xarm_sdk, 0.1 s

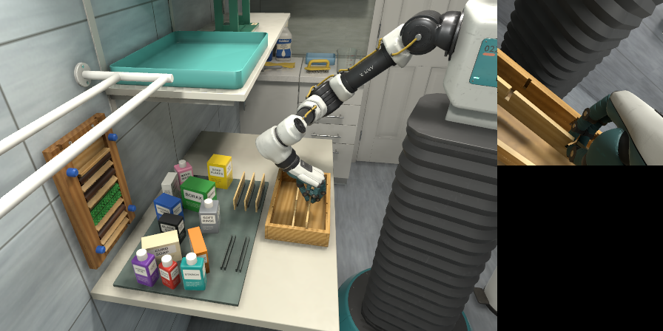R 288 -348 74, -3 6 -100, -43 90 7, 0, tips 17 38 124, 24 55 125, 7 53 125, -10 43 56, -22 42 51. Base. Camera 1049 -59 696, -70 -47 -54, -54 84 -2
arm.set_servo_cartesian([288.4, -347.6, 73.5, 176.0, 0.2, -154.7])
arm.set_gripper_position(2)
arm.move_thumb(16.8, 38.5, 123.7)
arm.move_index(24.1, 54.6, 125.4)
arm.move_middle(7.1, 52.8, 125.1)
arm.move_ring(-10.1, 43.2, 55.7)
arm.move_little(-22.1, 41.8, 50.8)
base.move(0.0, 0.0, 0.0)

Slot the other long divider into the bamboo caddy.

arm.set_servo_cartesian([289.2, -349.4, 71.1, 176.0, -0.2, -154.7])
arm.set_gripper_position(0)
arm.move_thumb(16.8, 51.5, 119.7)
arm.move_index(22.2, 47.4, 122.4)
arm.move_middle(5.1, 46.8, 122.1)
arm.move_ring(-10.4, 42.6, 55.9)
arm.move_little(-21.5, 41.4, 51.2)
base.move(0.0, -0.1, 0.0)
